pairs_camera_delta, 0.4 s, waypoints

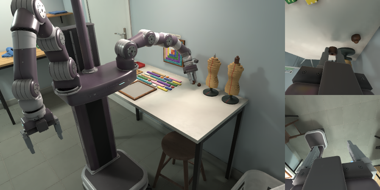R -358 176 770, 6 87 49, -74 37 -56, 94. L 381 -100 1541, 24 97 -7, 95 -21 24, 26. Base. Camera 1514, -6 -87 -49

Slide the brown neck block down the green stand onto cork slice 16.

R: position x=+0 y=+0 z=+0 rotation rx=+0.0 ry=+0.0 rz=-0.1 | L: position x=-13 y=-143 z=-83 rotation rx=-1.3 ry=-0.7 rz=+0.8 grip=-10 | base forward=+0 left=+0 turn_left=+0.0
